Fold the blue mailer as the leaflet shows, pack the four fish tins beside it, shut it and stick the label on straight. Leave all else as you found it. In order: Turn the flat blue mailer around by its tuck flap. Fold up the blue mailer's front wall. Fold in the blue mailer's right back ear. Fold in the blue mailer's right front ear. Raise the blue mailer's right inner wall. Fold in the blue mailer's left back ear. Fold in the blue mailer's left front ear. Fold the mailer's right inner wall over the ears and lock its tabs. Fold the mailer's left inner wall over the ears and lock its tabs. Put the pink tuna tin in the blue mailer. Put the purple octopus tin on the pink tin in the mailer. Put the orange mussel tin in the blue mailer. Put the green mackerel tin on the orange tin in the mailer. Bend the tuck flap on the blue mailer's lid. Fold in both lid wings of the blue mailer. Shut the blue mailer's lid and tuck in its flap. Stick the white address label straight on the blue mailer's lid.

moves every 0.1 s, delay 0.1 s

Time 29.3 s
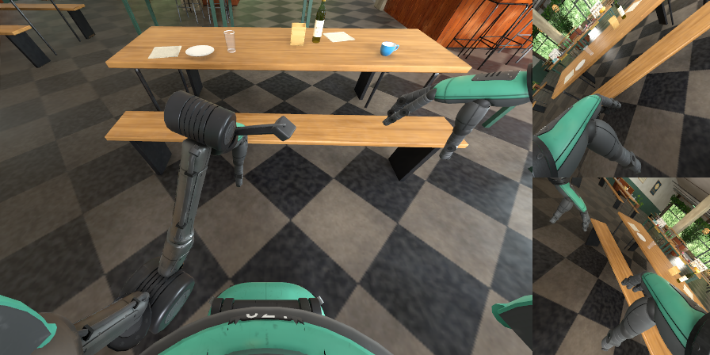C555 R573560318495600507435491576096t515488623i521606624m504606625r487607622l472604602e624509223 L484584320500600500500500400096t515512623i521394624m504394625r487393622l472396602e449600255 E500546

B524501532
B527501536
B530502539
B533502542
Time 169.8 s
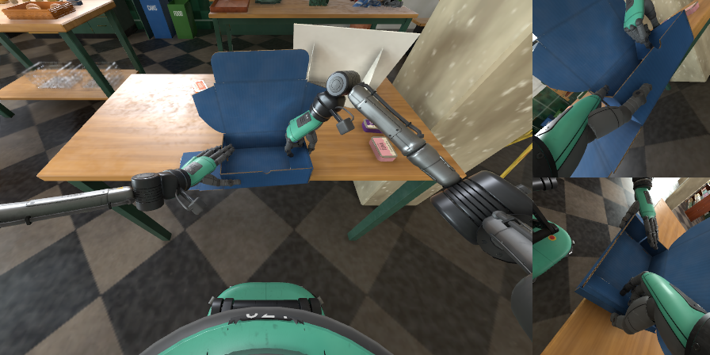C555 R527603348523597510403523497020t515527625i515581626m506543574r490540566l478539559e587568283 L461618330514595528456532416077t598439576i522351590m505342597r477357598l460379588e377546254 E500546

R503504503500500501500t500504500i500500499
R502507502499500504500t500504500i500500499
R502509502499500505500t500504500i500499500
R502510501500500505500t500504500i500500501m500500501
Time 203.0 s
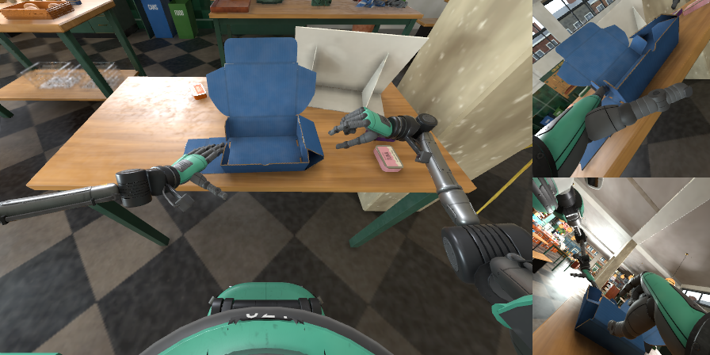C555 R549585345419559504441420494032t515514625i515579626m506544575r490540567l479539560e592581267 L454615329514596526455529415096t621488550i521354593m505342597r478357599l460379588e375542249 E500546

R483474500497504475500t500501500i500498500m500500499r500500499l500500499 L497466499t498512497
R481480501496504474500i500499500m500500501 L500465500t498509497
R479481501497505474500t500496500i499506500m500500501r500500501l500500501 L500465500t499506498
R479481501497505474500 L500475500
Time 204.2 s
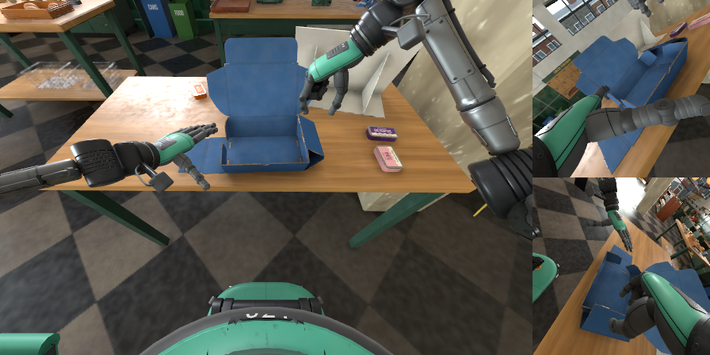C555 R530564346508600499401508513028t515517624i515577625m506544574r490540566l478539560e593554286 L452597329514596526455529415096t619506544i521354593m505342597r478357599l460379588e373536242 E500546

hold
hold
B502500500
B508502500
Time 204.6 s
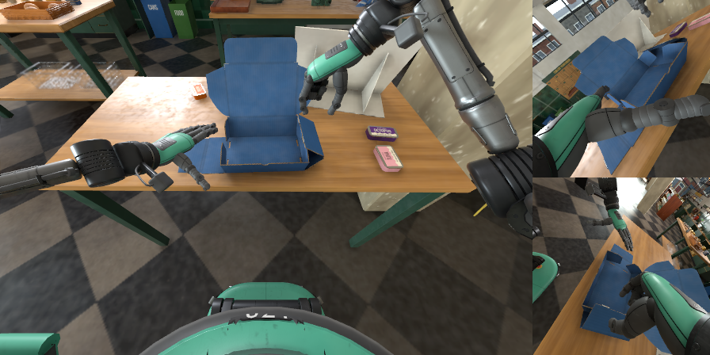C555 R530564346507600499401507513028t515517624i515577625m506544574r490540566l478539560e593554286 L452597329514596526455529415096t619506544i521354593m505342597r478357599l460379588e372536242 E500546

B517504499
L500501502 B525506498
B529506498
B529507499
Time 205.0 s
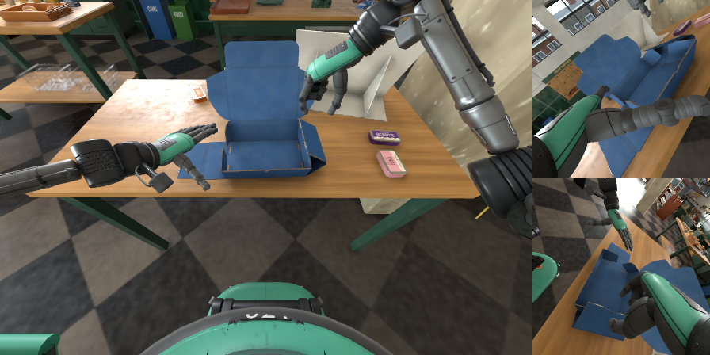C555 R530564346507600499401507513028t515517624i515577625m506544574r490540566l478539560e593554286 L452597329514596526455529415096t619506544i521354593m505342597r478357599l460379588e373536242 E500546

B523505499
B514503499
hold
hold
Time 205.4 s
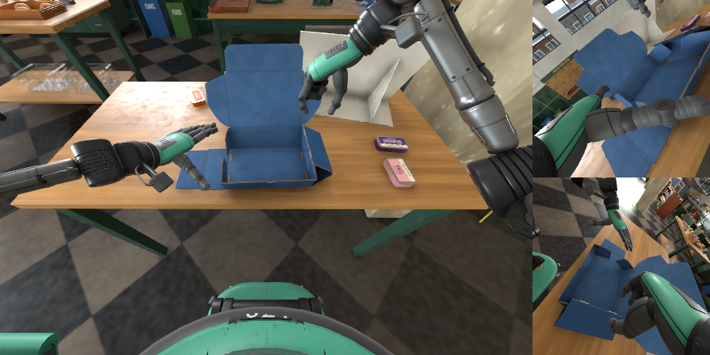C555 R530564346507600499401507513028t515517624i515577625m506544574r490540566l478539560e593554285 L452597328514596525455529415096t619506544i521354593m505342597r478357599l460379588e373536241 E500546

hold
hold
hold
hold
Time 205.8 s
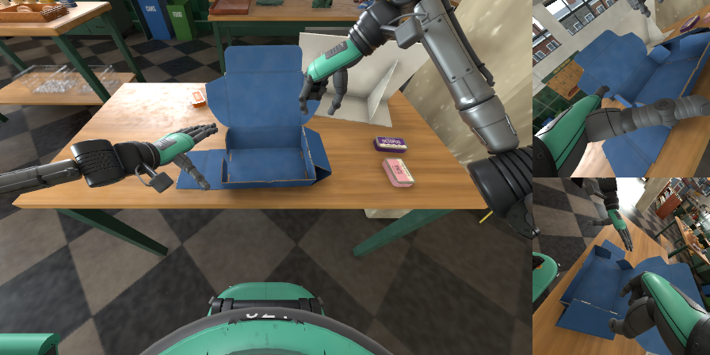C555 R530564346507600499401507513028t515517624i515577625m506544574r490540566l478539560e593554286 L452597329514596526455529415096t619506544i521354593m505342597r478357599l460379588e373536242 E500546

hold
hold
R480510498 L512501519
R460521497 L522505538
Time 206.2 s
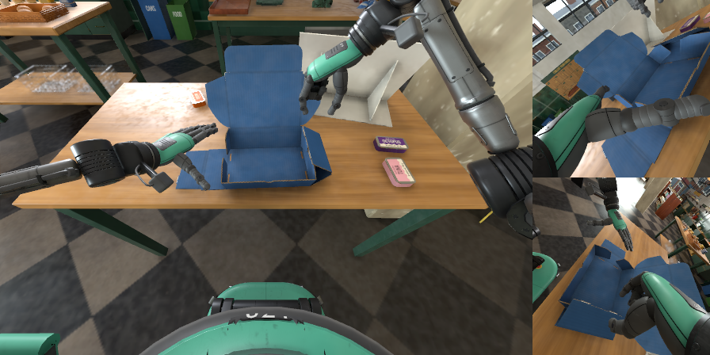C555 R528565346507600500401507513028t515517624i515577625m506544574r490540566l478539560e592555287 L453597331513596526455529415096t619506544i521354593m505342597r478357599l460379588e373536245 E500546

R448529497 L525518542
R451530498 L517528531
R460536498 L509522516
R471544499 L503508505501500500500
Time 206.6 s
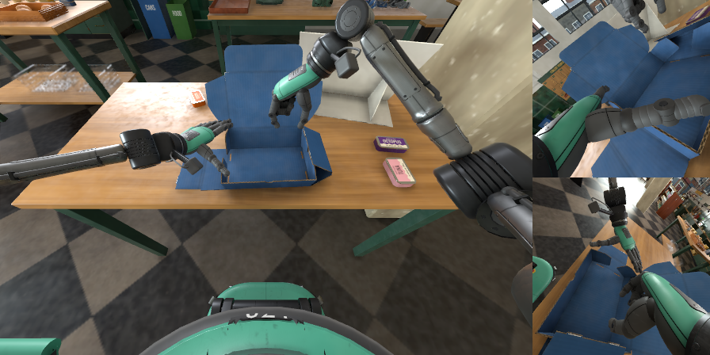C555 R509578344507600499401507512028t515517624i515577625m506544574r490540566l478539560e583560288 L461605343514596525455528415096t619506544i521354593m505342597r478357599l460379588e380541260 E500546

R484552501
R492556503
R495557504
R496555504
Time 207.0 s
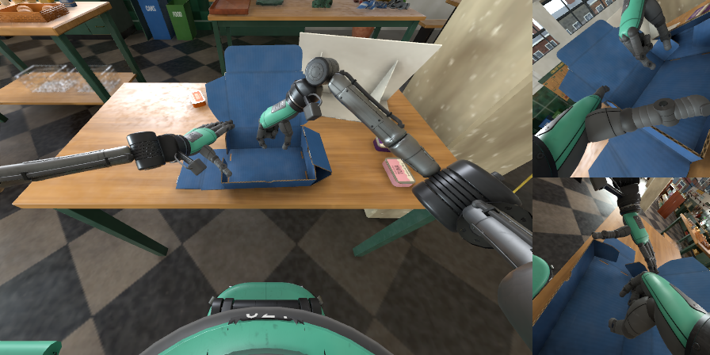C555 R504599346507600499401507512028t515517624i515577625m506544574r490540566l478539560e579569286 L461605344513596526455529416096t619506544i521354593m505342597r478357599l460379588e380541260 E500546

R498541502 L500500500
R500526500
R500516500501501500500
R500515500 L500501500
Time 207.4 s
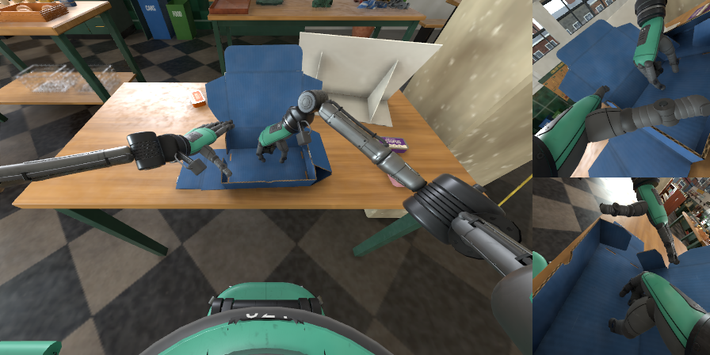C555 R503611346506600500401506513028t515517624i516575625m506544574r490540566l478539560e578573284 L461605344513596526455529416096t619506544i521354593m505342597r478357599l460379588e380541260 E500546

R501513500 L500507500
Ri499503501 L500514501
Ri499504501 L500512502
Ri499506502 L500505502
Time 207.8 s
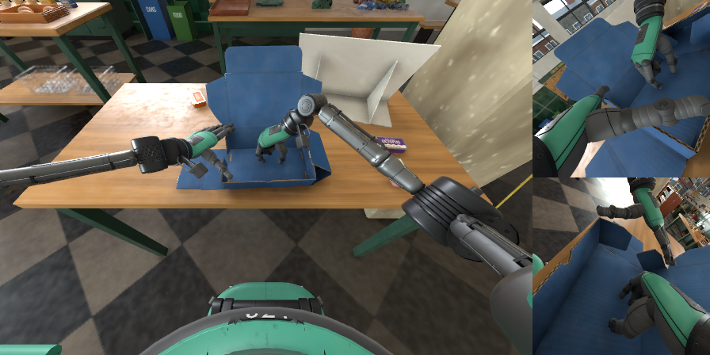C555 R502612347505600500401504513027t515517625i515573624m506544574r490540566l478539560e578573284 L461609344513596526455529416096t619506544i521354593m505342597r478357599l460379588e380543261 E500546

Ri499507502
Ri499508502
hold
Ri499509501
L499501502
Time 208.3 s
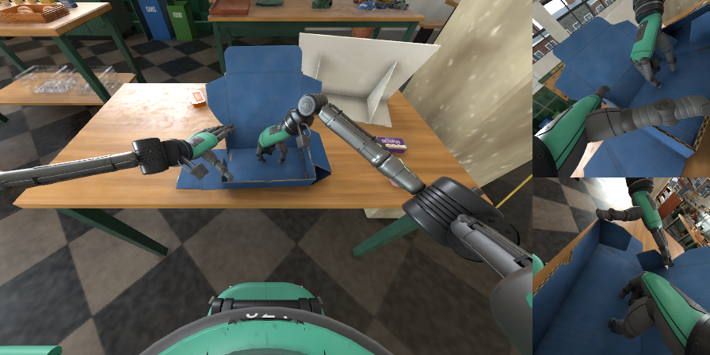C555 R502612347504600500401504513027t515517625i515573625m506544574r490540566l478539560e578573284 L461609344513596526455529416096t619506544i521354593m505342597r478357599l460379588e380543261 E500546

Ri499510501 L499502503
Ri499511501
hold
Ri499512501
hold
Ri499513501
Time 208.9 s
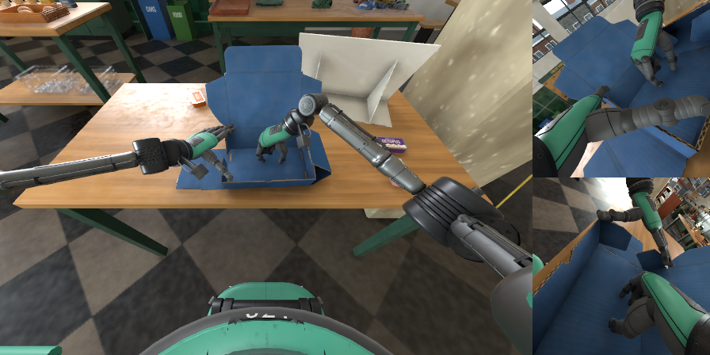C555 R503612347504600500401504513027t515517625i515574625m506544574r490540566l478539560e578573284 L461609344513596526455529416096t619506544i521354593m505342597r478357599l460379588e380543262 E500546

L500502499
Ri498513501 L500505493
Ri498514501 L501508487
L501509485
Ri498515501 L502509484
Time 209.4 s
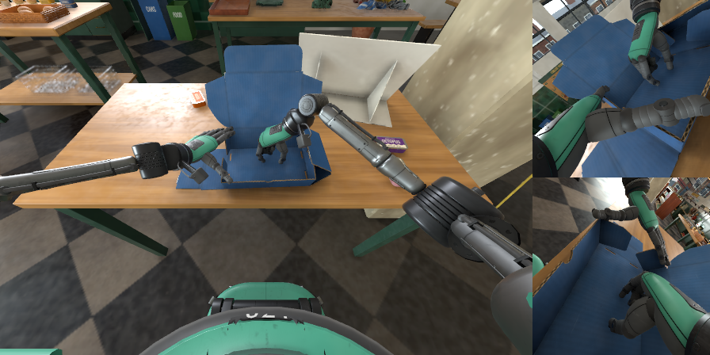C555 R503612347504600500401504513027t515517625i515575625m506544574r490540566l478539560e578573284 L461610341513596526455529416096t619506544i521354593m504342596r478357599l460379588e379544260 E500546

L501510485
Ri498515501 L502511485
L503512485
Ri498516501 L502510488
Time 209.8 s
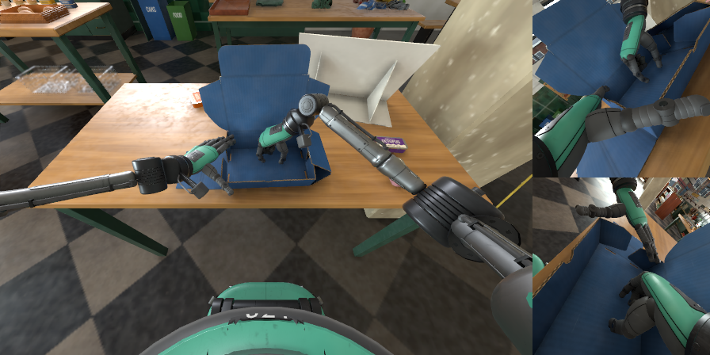C555 R503611347504600500401504513028t515517625i515575626m506544574r490540566l478539560e578573284 L462614334514596526455530416096t619506544i521354593m504341595r478357599l460379588e378546256 E500546

Ri498516500
Ri498517500 L500504499t501499498
Ri498517499 Lt501499499
Lt500501500
